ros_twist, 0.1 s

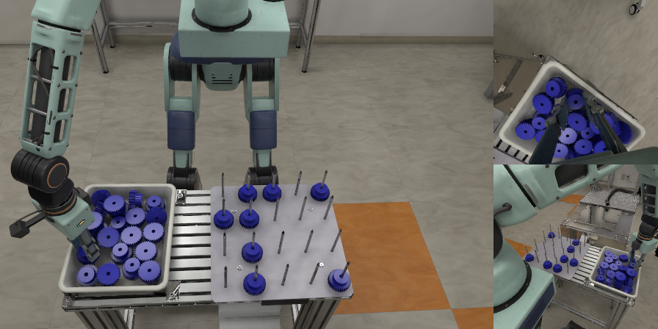R 510 -310 57, -1 0 -100, -61 -79 1, 33. Base. Camera 958 -6 871, -64 6 -76, 5 100 4

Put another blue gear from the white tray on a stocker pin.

twist: {linear: {x: 0.042, y: 0.097, z: 0.132}, angular: {x: 0.00, y: -0.02, z: -0.05}}
gripper: {position: 0.024}
cmd_vel: {linear: {x: 0.000, y: 0.000}, angular: {z: 0.00}}
